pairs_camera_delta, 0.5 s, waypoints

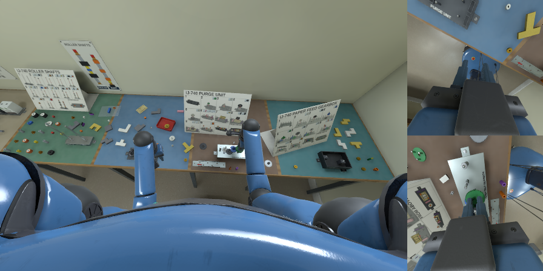R 218 71 881, 0 50 87, -5 87 -50, 11. L -249 128 809, 0 49 87, 97 -22 13, 33. Base. Camera 1726, 0 -50 -87

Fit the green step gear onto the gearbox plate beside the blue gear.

R: position x=+1 y=+6 z=+11 rotation rx=+0.1 ry=+0.0 rz=+0.0 grip=-11 | L: position x=+0 y=+0 z=+0 | base forward=+0 left=+0 turn_left=+0.0
